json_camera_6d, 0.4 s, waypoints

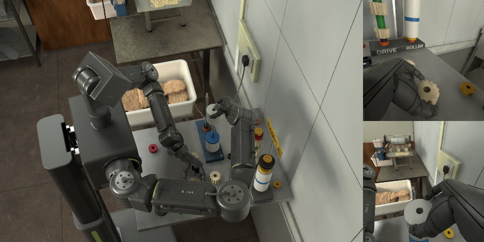R 122 -41 1482, -56 29 78, 36 -77 54, 32, tips 12 9 104, 12 69 105, 5 38 53, -9 36 47, -18 35 43. L 52 239 1610, 2 99 13, -100 1 4, 36, tips 12 -6 105, 13 -73 106, 5 -36 62, -8 -34 55, -18 -33 50. Base. Camera 1476, -4 -59 -81
{"right": {"position": [0.122, -0.041, 1.482], "rotation": [-0.750, -0.576, -0.324, 0.356, -0.765, 0.536], "gripper": 0.032, "thumb": [0.012, 0.009, 0.104], "index": [0.012, 0.069, 0.105], "middle": [0.005, 0.038, 0.053], "ring": [-0.009, 0.036, 0.047], "little": [-0.018, 0.035, 0.043]}, "left": {"position": [0.052, 0.239, 1.610], "rotation": [-0.040, 0.135, -0.990, -0.999, 0.011, 0.041], "gripper": 0.036, "thumb": [0.012, -0.006, 0.105], "index": [0.013, -0.073, 0.106], "middle": [0.005, -0.036, 0.062], "ring": [-0.008, -0.034, 0.055], "little": [-0.018, -0.033, 0.050]}, "base": [0.000, 0.000, 0.000]}

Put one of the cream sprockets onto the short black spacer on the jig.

{"right": {"position": [0.125, -0.005, 1.531], "rotation": [-0.751, -0.575, -0.324, 0.358, -0.768, 0.531], "gripper": 0.017, "thumb": [0.014, 0.025, 0.102], "index": [0.014, 0.053, 0.103], "middle": [0.005, 0.038, 0.053], "ring": [-0.008, 0.035, 0.047], "little": [-0.018, 0.034, 0.043]}, "left": {"position": [0.052, 0.239, 1.611], "rotation": [-0.038, 0.136, -0.990, -0.999, 0.011, 0.040], "gripper": 0.039, "thumb": [0.013, -0.004, 0.105], "index": [0.013, -0.075, 0.106], "middle": [0.005, -0.037, 0.062], "ring": [-0.008, -0.033, 0.055], "little": [-0.018, -0.033, 0.049]}, "base": [0.000, 0.000, 0.000]}
